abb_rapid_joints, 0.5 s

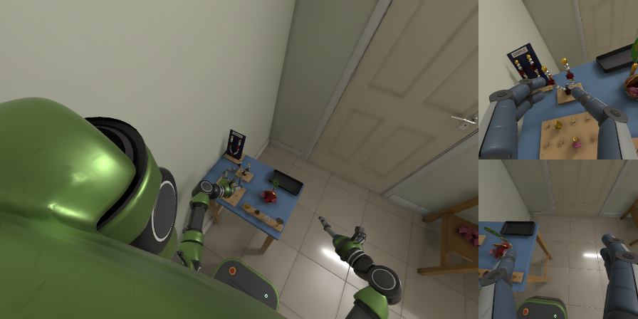R joints 16 -23 120 58 -78 44, 465 -189 275, 76 11 -64, 14 -99 0, 126, tips 0 -75 146, 12 74 147, -12 74 147. L joints 32 -17 93 56 -66 -7, 493 312 168, 92 9 -38, -10 -88 -46, 39, tips 0 29 145, 12 -28 147, -12 -28 147. Torso joints 810. Base. Head 32 56. Camera 92 39 1024, 48 30 -83, 54 -84 0
T_ROB_R: MoveAbsJ [15.6,-22.8,120.3,57.6,-77.9,44.2], vmax, fine, tool0;
T_ROB_R: g_MoveTo 126.1;
T_ROB_R: Set_thumb [0.0,-74.9,145.6];
T_ROB_R: Set_index [11.5,73.7,146.7];
T_ROB_R: Set_middle [-11.5,73.7,146.7];
T_ROB_L: MoveAbsJ [31.7,-16.8,93.4,56.1,-65.6,-6.7], vmax, fine, tool0;
T_ROB_L: g_MoveTo 39.5;
T_ROB_L: Set_thumb [0.0,28.8,145.5];
T_ROB_L: Set_index [11.5,-27.7,146.9];
T_ROB_L: Set_middle [-11.5,-27.8,146.7];
Set_torso [810.0];
Set_base [0.0,0.0,0.0];
Set_head [32.5,55.7];

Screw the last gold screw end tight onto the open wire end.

T_ROB_R: Set_index [11.5,73.6,146.8];
T_ROB_R: Set_middle [-11.5,73.6,146.8];
T_ROB_L: MoveAbsJ [33.1,-19.0,95.3,68.0,-64.8,19.8], vmax, fine, tool0;
T_ROB_L: g_MoveTo 39.7;
T_ROB_L: Set_thumb [0.0,28.9,145.4];
T_ROB_L: Set_index [11.5,-28.5,146.8];
T_ROB_L: Set_middle [-11.5,-27.9,146.6];
Set_base [0.0,0.1,0.0];
Set_head [32.4,55.7];
